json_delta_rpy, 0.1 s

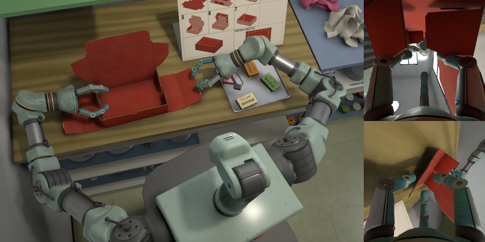R 475 -216 45, 16 81 -56, 11 55 83, 41, tips 0 -29 147, 24 14 147, -25 14 146. L 548 121 90, -20 -95 -24, 88 -6 -48, 59, tips 0 38 147, 33 -18 146, -33 -19 147. Base. Camera -37 176 1116, 34 -22 -91, -47 -88 4

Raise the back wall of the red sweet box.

{"left": {"grip": 0.51}}
